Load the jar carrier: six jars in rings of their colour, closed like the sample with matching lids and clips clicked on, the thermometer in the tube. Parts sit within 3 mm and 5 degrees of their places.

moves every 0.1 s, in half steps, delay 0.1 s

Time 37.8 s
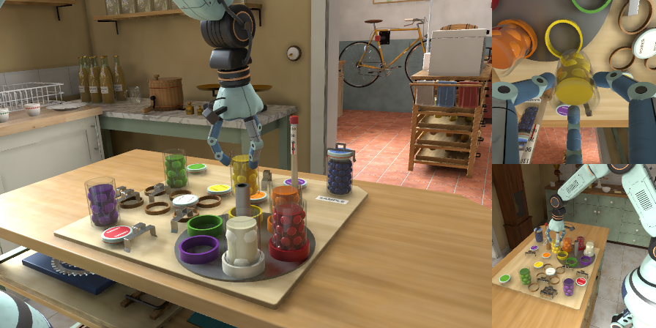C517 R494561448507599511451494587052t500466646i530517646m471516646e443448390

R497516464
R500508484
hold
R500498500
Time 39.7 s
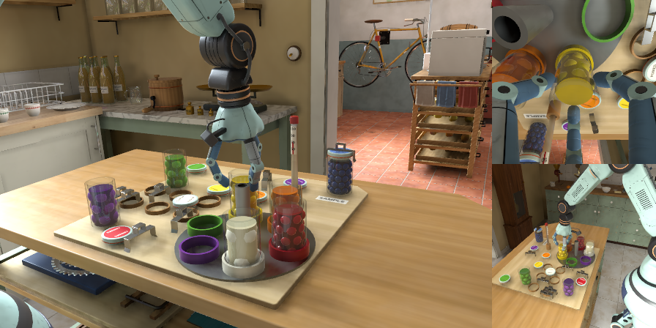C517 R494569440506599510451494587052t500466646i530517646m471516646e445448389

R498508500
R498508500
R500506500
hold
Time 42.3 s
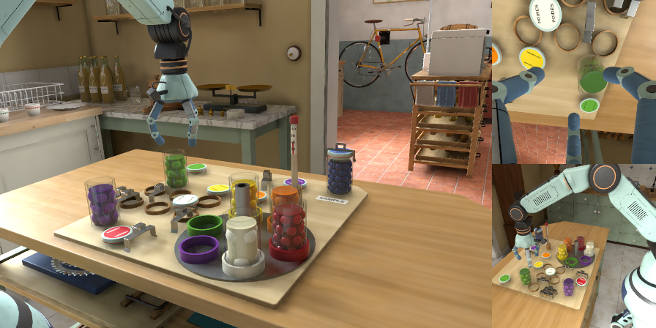C517 R454559491501600500438501579081t500451646i542524646m458524647e430463415

R475520532
R488512514502498502500
hold
hold
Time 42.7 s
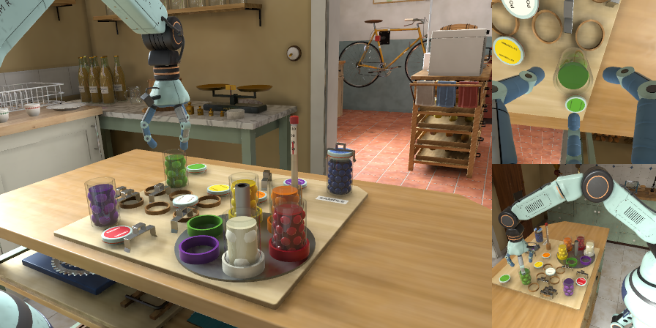C517 R450562496500600500437500578081t500451646i542524646m458524647e429467419

R502514498t500505500i496498500m504498500
R502528498
R502530498t500505500i496498500m504498500
R502528498t500505500i496498500m504497500
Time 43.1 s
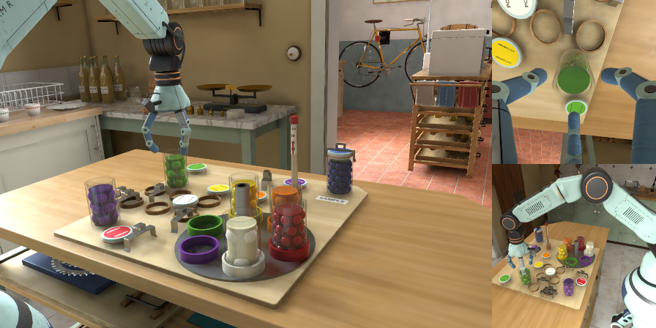C517 R451566496500600500437500578074t500455646i539522646m461523647e429467419

R500522498t500505500i496498500m504497500
R500516500t500505500i496498500m504497500
R500510500t500505500i496498500m504498500
R500506500t500505500i496498500m505498500
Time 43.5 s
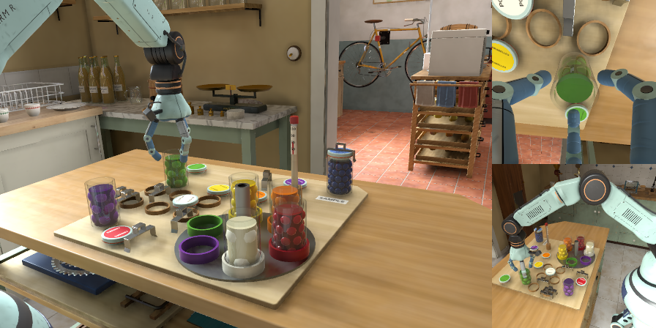C517 R451570495500600500437500578064t500461646i535520646m465520647e429469420

Rt500505500i496497500m505498500
Rt500505500i496497500m505498500
Rt500499500i500499500m504497500
Rt500499500m504497500
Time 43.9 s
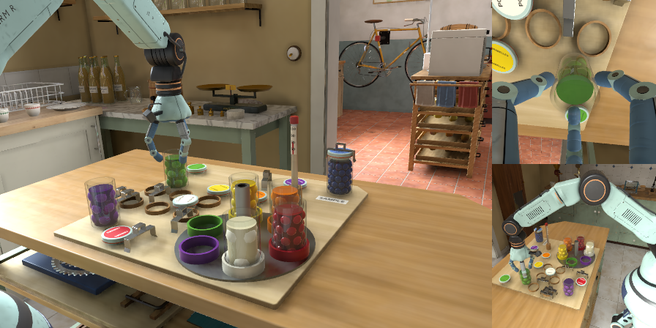C517 R451571495500600500437500578055t500465647i532519647m470518647e430469421

Rm504497500
Rt500506499i493496498m506497498
Rt500512497i486493496m512493495
Rt500516496i481490494m517490493
hold
Ri483489494
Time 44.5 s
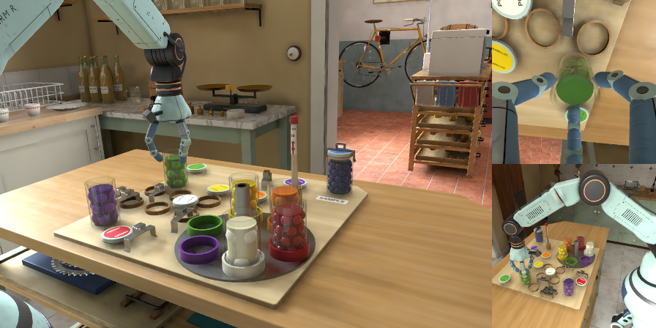C517 R451571495500600500437500578052t500466646i531518646m472516646e430469421

Rt500513496
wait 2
R500474500
R501448496
R510434472
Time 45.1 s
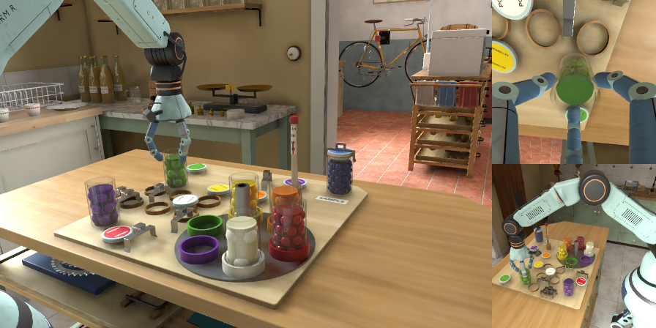C517 R451569495500600500437500578051t500466647i531518646m472516646e429469420

R520436444
R530452419
R537472399
R540484393
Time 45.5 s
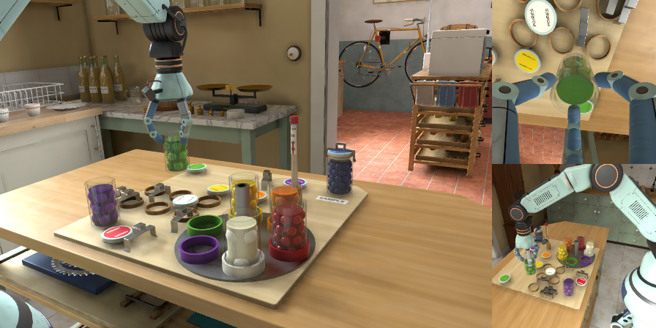C517 R455557484500600501437499578051t500466647i531518646m472516646e430457410

R542488390
R542492388m517492494
R538496393
R538502393
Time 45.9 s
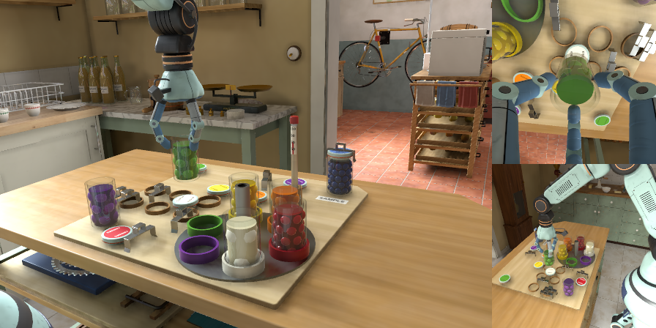C517 R465554457500600501437499578051t500466647i531518646m473516646e431443391

R541508395498500498500
R536518405
R527526423
R519530451
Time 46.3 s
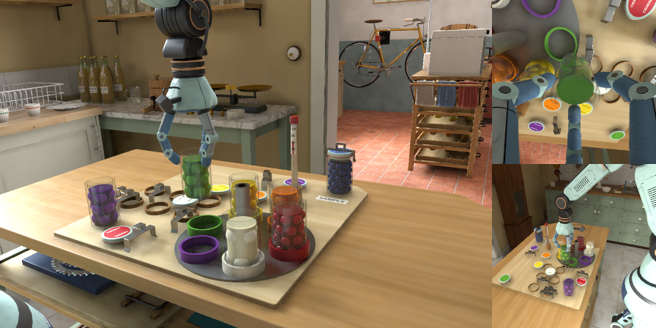C517 R472557437500600501437499578051t500466647i531518646m473516646e432440383

R511530476
R503518491
hold
hold
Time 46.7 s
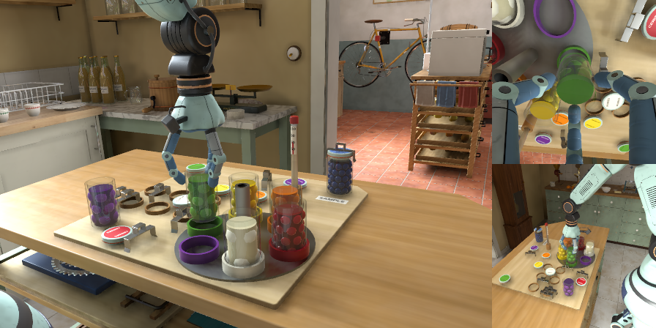C517 R475563430500600500437500577051t500466647i531518646m473516646e434440382

hold
R500500500
R502502498
R502504498
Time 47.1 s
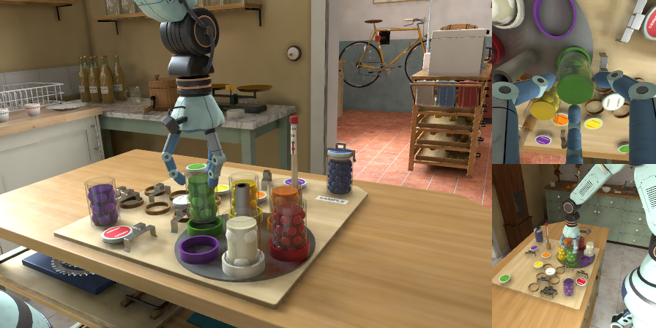C517 R475563430500600500437500578051t500466647i531518646m473516646e434440382

R500506498
R500508498
R500508500
R500508500
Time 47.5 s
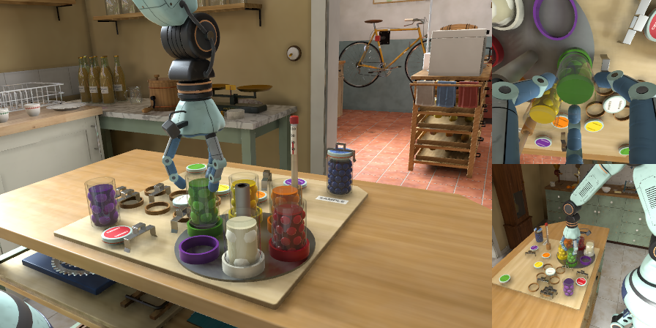C517 R475565430500600500437500578051t500466647i531518646m473516646e435441383

R500508500
R500508500
R500508500
R500508500
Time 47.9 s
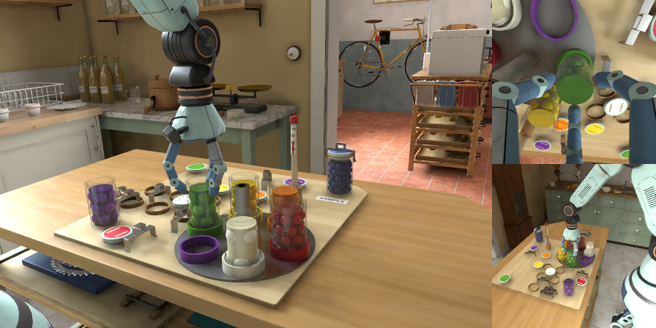C517 R475567430500600500437500578051t500466647i531518646m473516646e436442384

R500508500
R500508500
R500508500
R500508500
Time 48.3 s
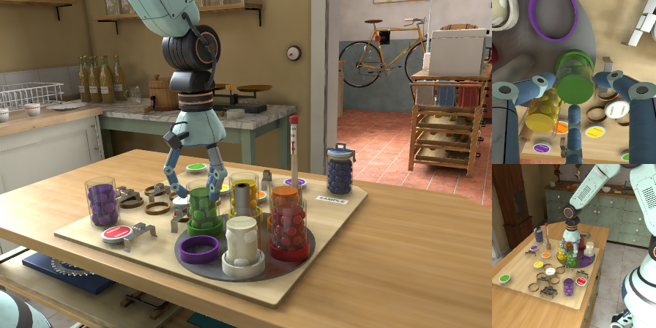C517 R475570430500600500437500578051t500466647i531518646m473516646e437443385

R500504500
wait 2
Rt500507498i491495498m508496498
Rt500501500i499500500m501500500
Rt500498500i502501500m498501500
R500500498t500496500i504502500m497502500
Rt500489500i509505500m489506500
R500494500t500486500i512506500m485508500
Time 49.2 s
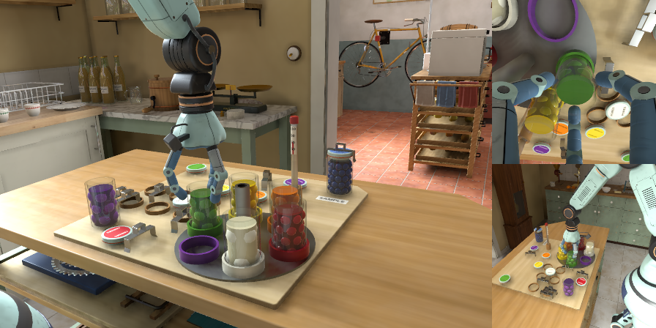C517 R475570430500600500437500577056t500464647i533520646m471518647e438443385

R500476500t500490500i507504500m488506500
R496456501m494503500
R481440505500502500500
R461432512500504500500
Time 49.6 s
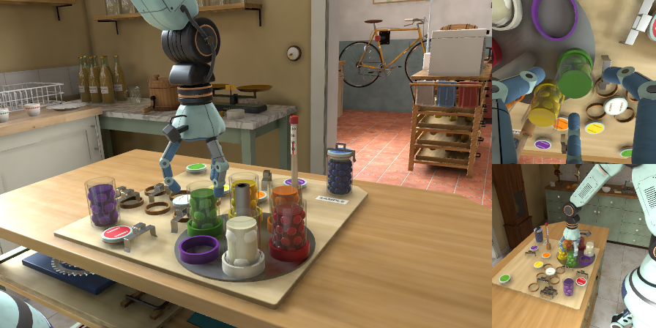C517 R475565430500600500437500578081t500452647i542525647m458525647e435441383

R428454521500506500500
R401482529498510502500
R392500533498510502500
R388508533500510502500
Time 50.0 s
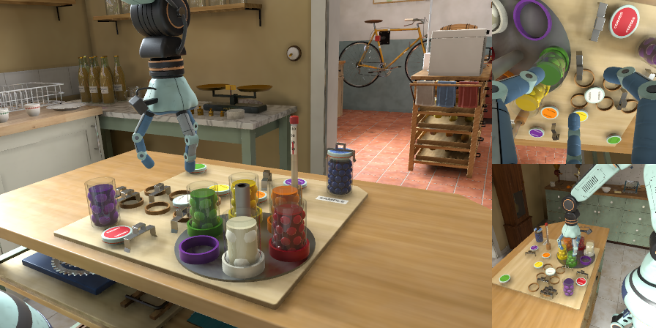C517 R457555435500600500442501581081t500452647i542525646m458525647e424436378

R389510531500510502500
R391514531500510502500
R401518529500510502500
R417520525500508502500
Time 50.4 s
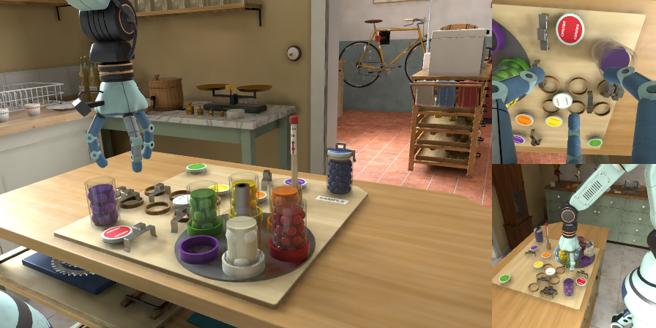C517 R436557441501600500447501585081t500452647i542525646m458525647e418436380

R438522518
R461522510502502502500
R483514505500502502500
hold
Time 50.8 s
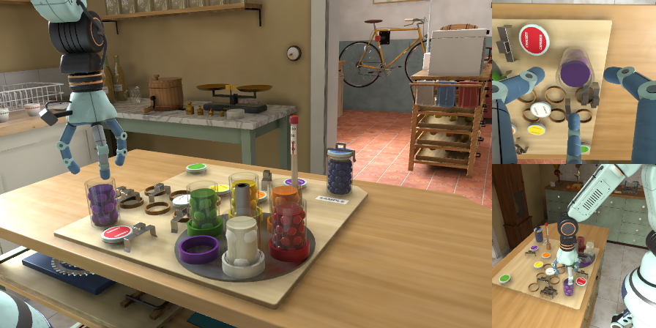C517 R422562445501600500451501587081t500452647i542525646m458525647e415437385

R500500500
hold
R500502500t500505500i496497500m504497500
R502514498502500500500
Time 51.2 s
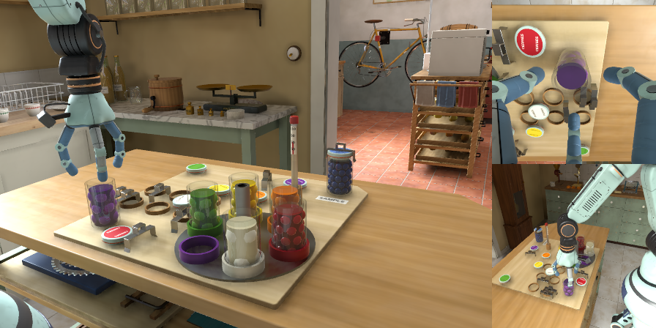C517 R422562445500600500451500587081t500452647i542525646m458525647e415437385

R503528495t500505500i496497500m504497500
R504532497t500505500i496497500m504498500
R504528497t500505500i496498500m505498500
R502522498t500505500i496498500m505498500
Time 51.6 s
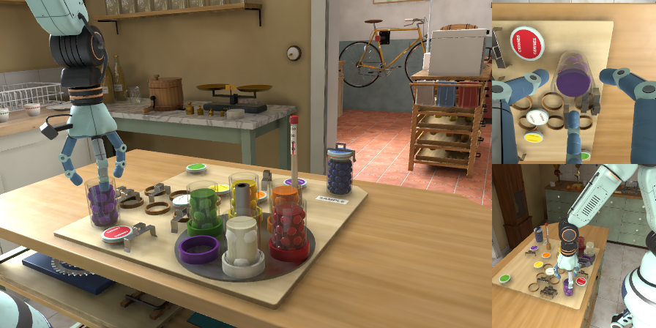C517 R422568444500600500451500587069t500458647i537521647m462521647e415439388

R500516500t500505500i496498500m505497500
R500510500t500505500i496498500m505497500
R500506500t500505500i496498500m505497500
Rt500501500i496498500m505497500
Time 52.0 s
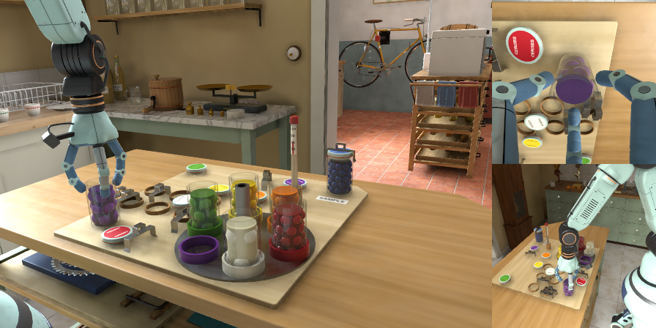C517 R422571444500600500451500587058t500464647i533519647m468519647e416440391

Rt500499500i496497500m505497500
Ri500499500m505497500
Rt500505499i496497499m504497499
Rt500511498i489494497m511494496
Rt500516496i482491494m517491493
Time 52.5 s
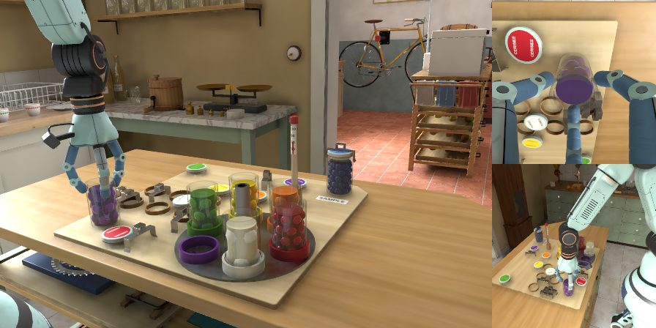C517 R422571444500600500451500587054t500464647i532518647m471516647e416440391

Ri482490493m517490492
Rm517490493
R500496500
R500478500
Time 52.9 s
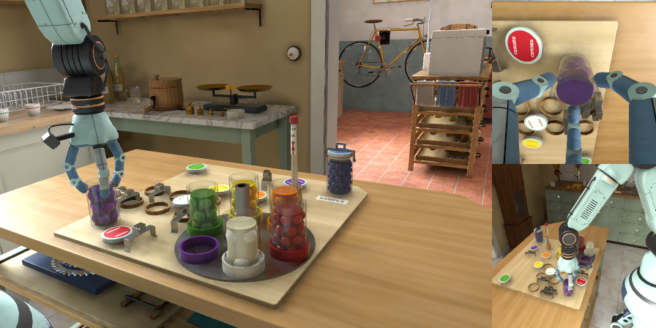C517 R422571444500600500451500587051t500466647i530518646m472516647e416440391

R505456495m517491493
R531448477500504500500
R560450458500506500500
R579458448500506500500
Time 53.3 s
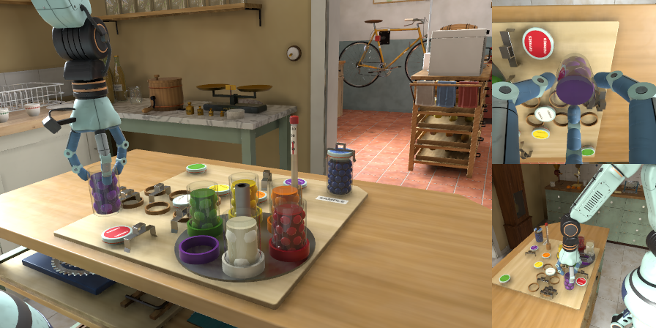C517 R427562441500600500453500588051t500466647i530518646m472516647e416437384

R584464443500508500500
R586468440498510500500
R588468438498510498500
R590472438498508498500
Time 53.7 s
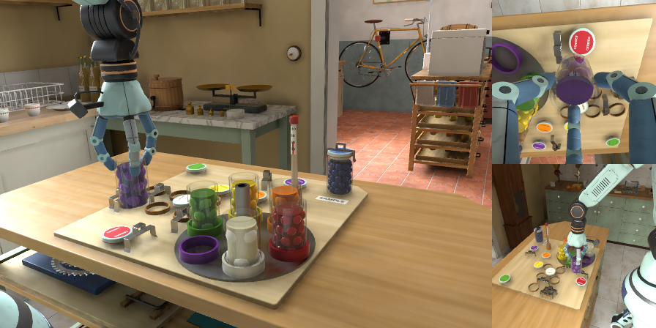C517 R445555428499600501458499591051t500466647i530518646m472516647e419433372

R590480438498508498500
R590492438500508498500
R588506440500508498500
R569528451498508498500
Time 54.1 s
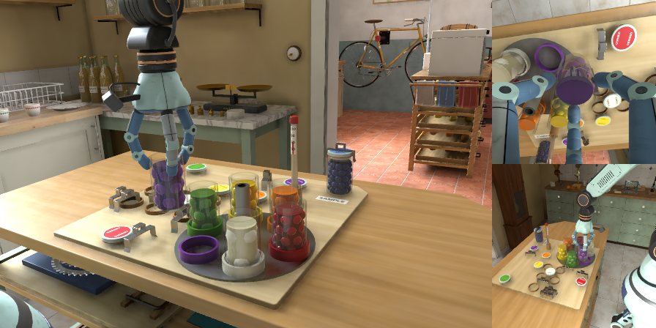C517 R465552415499600501464499593051t500466647i530518646m472516647e421432366

R551546466498506498500
R528548482
R513540492
R504522497
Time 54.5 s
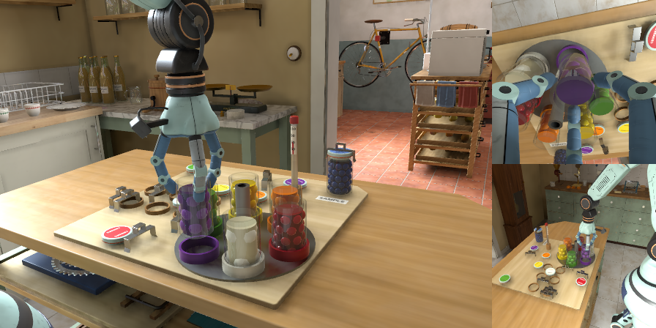C517 R474561408499600500467500594051t500466647i530518646m472516647e429434369

hold
Rt500514495i483490494m517492493
hold
hold
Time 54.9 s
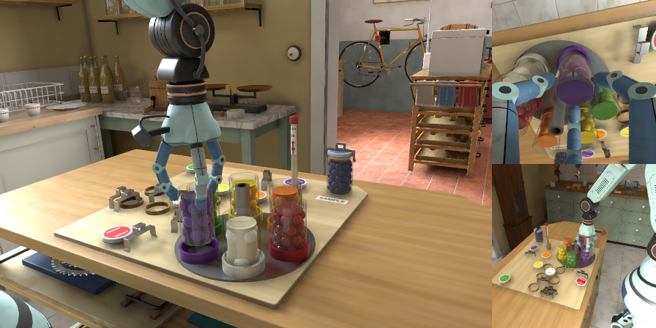C517 R474563408500600500467500594051t500466647i530518646m472516646e431435371

R500500498
R499502496
R499506496
R500508498
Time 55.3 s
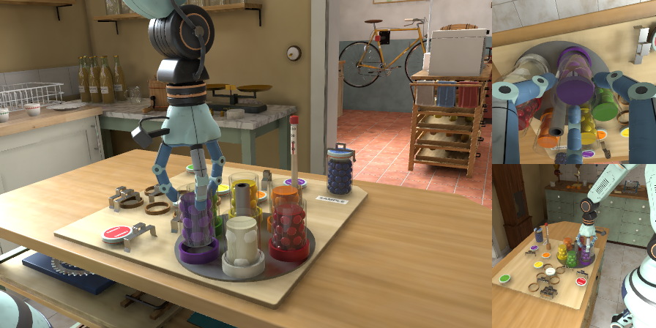C517 R474564408500600500467500594051t500466646i530518646m473517646e431435371

R500510500
R500510500
R500508500
R500508500
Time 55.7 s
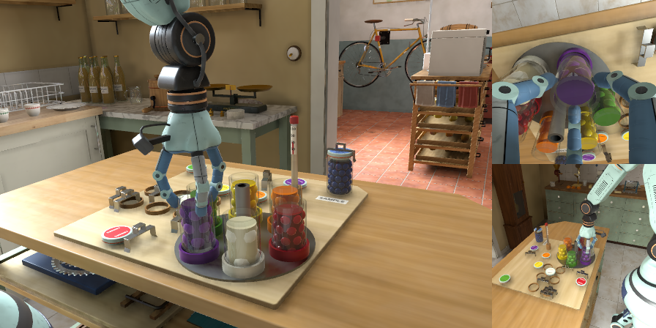C517 R475566408500600500467500594051t500466646i530518646m473517646e433436372

R500508500
R500510500
R500510498
R500508500
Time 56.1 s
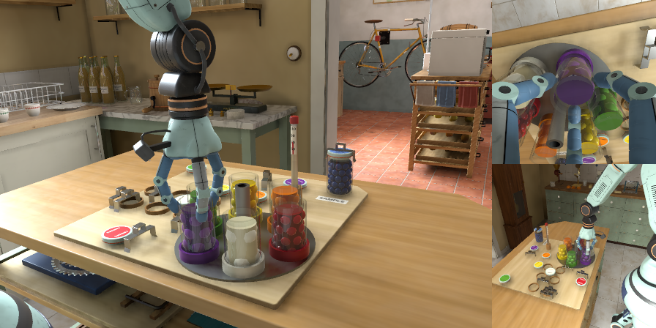C517 R474569408500600500467500594051t500466646i530518646m473517646e434437374

R500508500
R500508500
hold
hold
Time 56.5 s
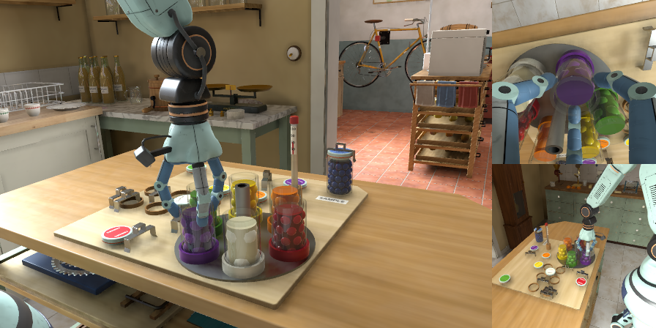C517 R475570408500600500467500594051t500467646i530518646m472517646e435438375

R498504500t500510497i487492496m513494496
R498502500t500503499i496497499m505498499
Rt500499500i501500500m499501500
R500500500t500497500i503502500m497502500
R500498500t500495500i504503500m496502500
R500494500t500485500i513507500m485508500
R500476500t500487500i510505500m487507500
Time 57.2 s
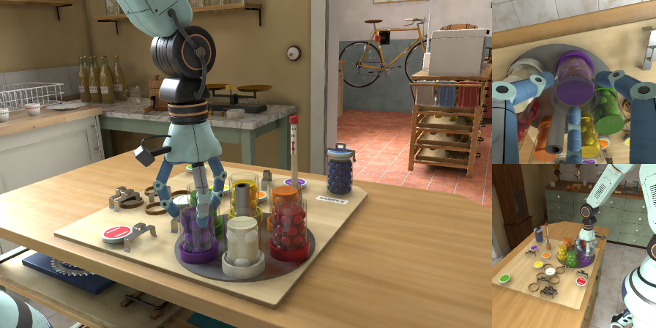C517 R474570408500600500467500594058t500463646i533520647m470518647e435438375

R502456502t500491500i507503500m490505500
R507436517t500498500
R516428538m499500500
R529442568
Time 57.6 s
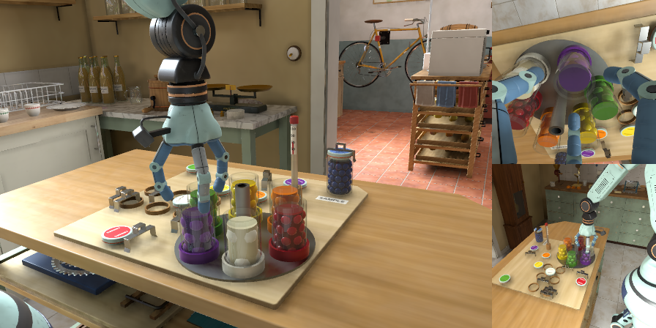C517 R475561409500600500467500594082t500451646i542524647m458524647e430435371

R538466593
R544480607
R544486607
R544492607
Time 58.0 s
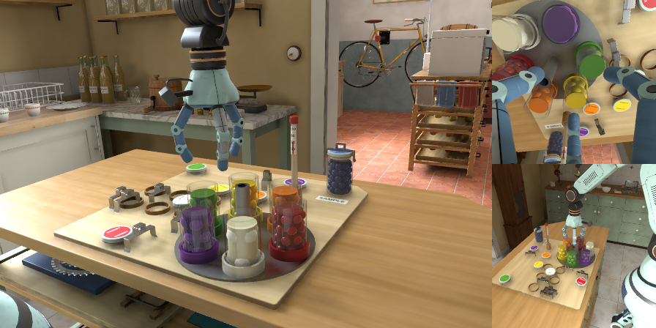C517 R483551428500600499467501594082t500451647i542524647m458524647e434438378

R546500604
R544520605
R541540599
R535566582
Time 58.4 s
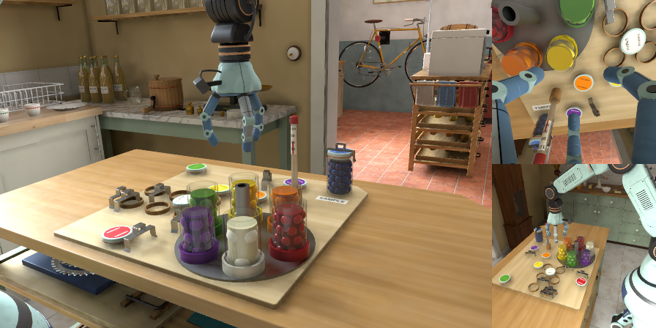C517 R493552451500600499467501594082t500451647i542524647m458524647e444449393

R527586561
R518594540
R510588523
R503568510
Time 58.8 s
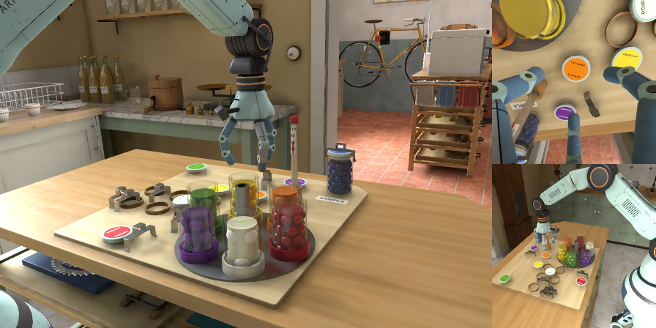C517 R499569465500600499467501594082t500451647i542524647m458524647e452465406

R502546502
R500524498
R500508498
hold
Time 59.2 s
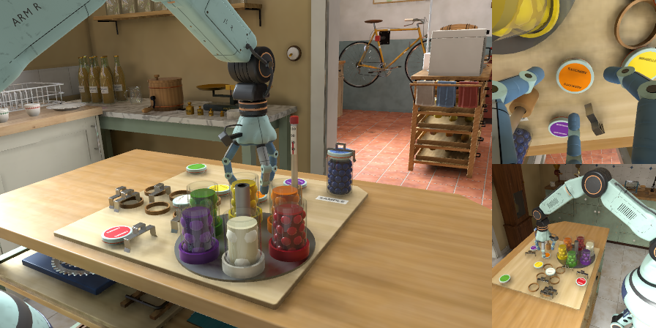C517 R500580467500600500467500594082t500451647i542524647m458524647e454471409

hold
R498512500t500505500i496498500m504498500
R496524499
R496528499t500505500i496498500m504498500
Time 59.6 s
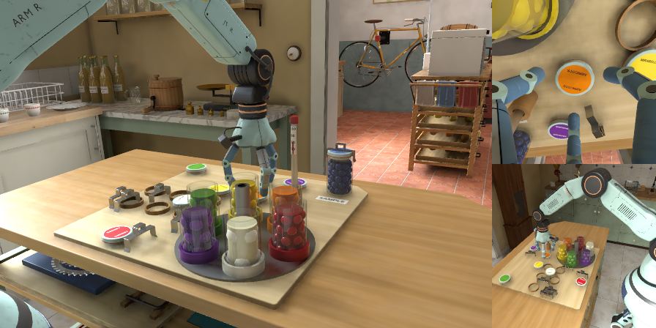C517 R499582467500600500467500594078t500453647i541524647m459524647e455471409

R498524500t500505500i496497500m504498500
R500518500t500505500i496497500m504497500
R500514500t500505500i496497500m504497500
R500510500t500505500i495498500m504497500
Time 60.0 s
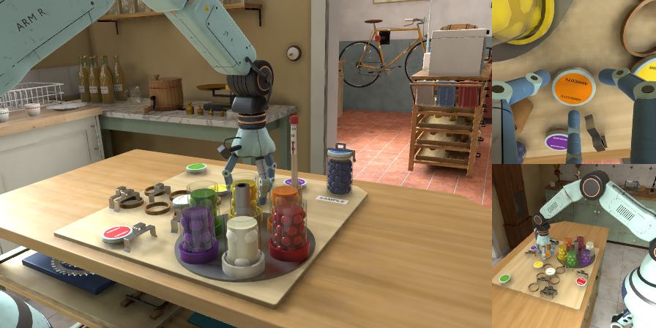C517 R499586467500600500467500594067t500459647i536521647m463521647e455474411

Rt500505500i495498500m505498500
Rt500505500i495498500m505498500
R500500500t500505500i496497500m505498500
Rt500505500i496497500m505497500
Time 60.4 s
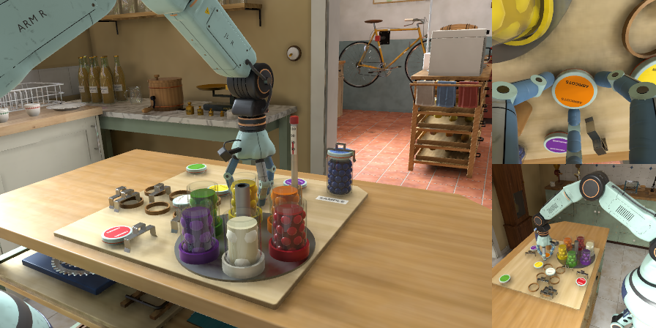C517 R499587467500600500467500594056t500465647i531519647m468519647e456474411

Rt500499500i500499500m505497500
Rt500499500m505497500
Rt500504499i495497499m504498499
Rt500510498i490494497m507496497
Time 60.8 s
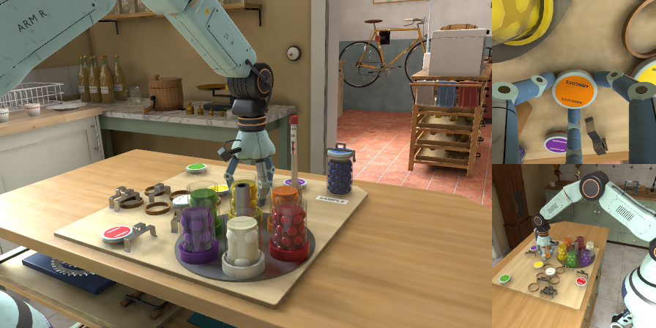C517 R499587467500600500467500594053t500465647i532518647m472516647e456474411

Rt500514496i485492495m511494495
Rt500512496m511493495
Rm512493496
Ri486491495
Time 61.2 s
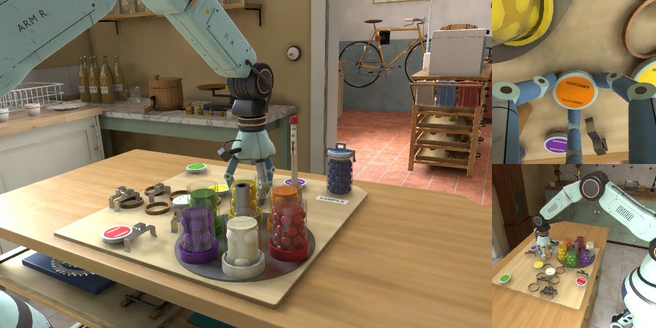C517 R499587467500600500467500594050t500468646i530518647m472516646e456474411

Rt500510497
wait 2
R500472500
R500440500
R500410498
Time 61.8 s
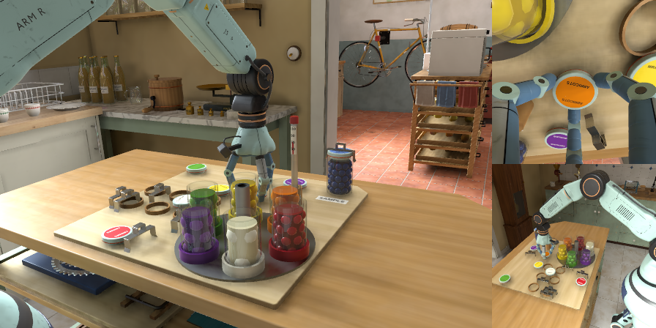C517 R499583467500600500467500594050t500468646i530518647m472516646e455473410

R497396490
R487396466i487490496
R478408433
R475438405
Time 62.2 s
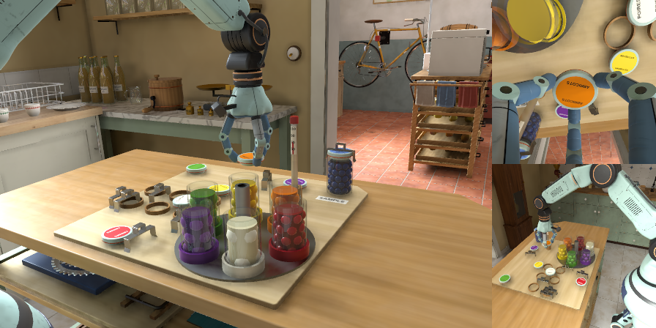C517 R497561461500600500467500594050t500468646i530518647m472516646e450461403

R485464389
R528476393
R569482409
R585504433
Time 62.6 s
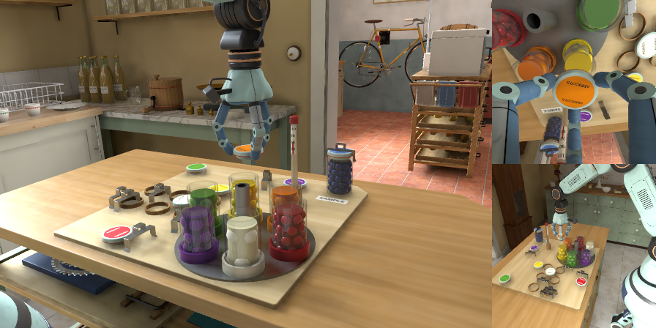C517 R499553438500600501467499594050t500468646i530518647m473516646e444447387

R576524454
R547536475
R521538489
R506524497
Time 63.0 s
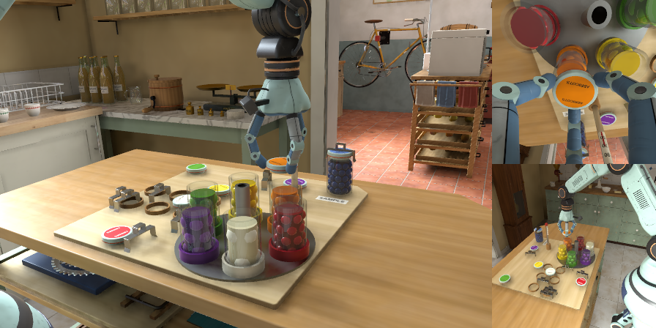C517 R512558430499600500467500594050t500468646i530518647m473516646e453450385

R500508500
hold
R500500500
hold
R502502498
